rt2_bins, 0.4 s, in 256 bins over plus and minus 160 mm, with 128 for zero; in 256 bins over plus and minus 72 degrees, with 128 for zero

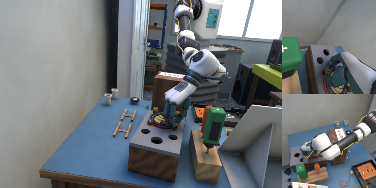R 539 -574 139, 0 0 -100, 6 -100 0, 10, tips 14 35 123, 24 61 125, 6 60 124, -10 43 56, -22 42 51. Base. Camera 986 -962 456, -82 45 -36, 46 89 7

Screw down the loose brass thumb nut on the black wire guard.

0 127 127 128 128 128 191 217 128 127 128 127 129 128 128 130 128 128 128 128 128 128 128 128 128 128
